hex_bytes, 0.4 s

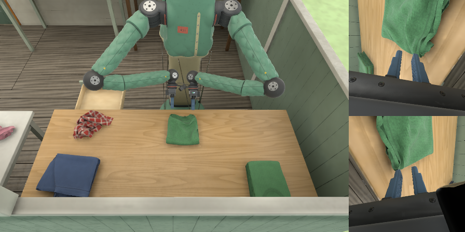R -8 1199 924, 1 69 -73, 0 -73 -69, 21. L 133 1197 908, 1 68 -73, -1 73 68, 21. Base. Camera 2116, 0 82 57, 100 -1 0

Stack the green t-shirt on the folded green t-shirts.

7E39038CD9228047F3B578007138CA6DE7FC807B54800800800
